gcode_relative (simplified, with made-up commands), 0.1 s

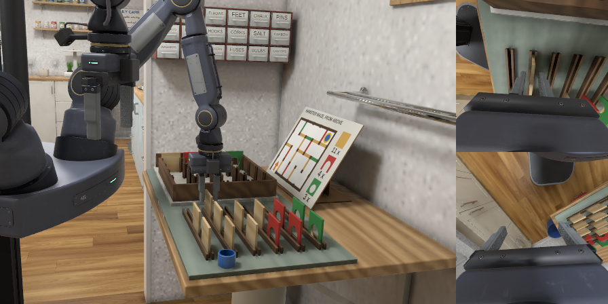R 321 -230 1124, 0 0 -100, 0 100 0, 110. L 377 237 855, 0 0 -100, 88 47 0, 27. Base. Camera 676 -943 1265, -20 95 -22, 98 22 4

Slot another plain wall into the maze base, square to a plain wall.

T2 G91 G1 X0.0 Y0.0 Z0.0 A0.0 B0.0 C0.0 S0.0
